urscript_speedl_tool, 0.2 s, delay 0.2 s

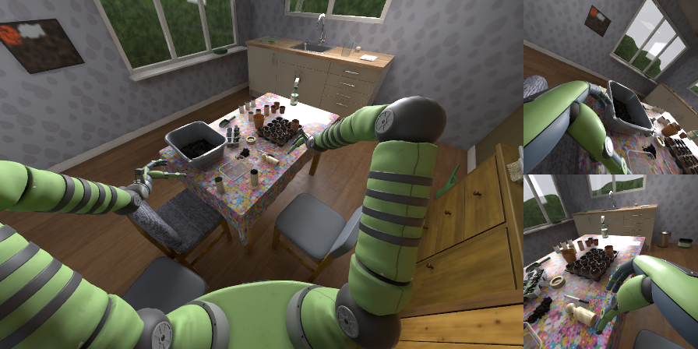R 166 596 744, -51 79 32, 49 -4 87, 60, tips 15 2 146, 23 76 143, 6 79 143. L -381 539 529, 53 44 72, 81 -3 -58, 118, tips 15 27 141, 23 -110 144, 6 -110 144. Camera 787, 0 74 68, 100 0 0

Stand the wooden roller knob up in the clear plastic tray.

speedl(in_tool([0.104, 0.076, 0.194, 0.18, -0.28, -0.25]), a=5) # right
rq_move(115) # right
set_thumb([0.000, 0.000, 0.000]) # right
set_index([0.000, 0.000, 0.000]) # right
set_middle([0.000, 0.000, 0.000]) # right
speedl(in_tool([0.000, 0.000, 0.000, 0.00, 0.00, 0.00]), a=5) # left
rq_move(0) # left
set_thumb([0.000, 0.000, 0.000]) # left
set_index([0.000, 0.000, 0.000]) # left
set_middle([0.000, 0.000, 0.000]) # left
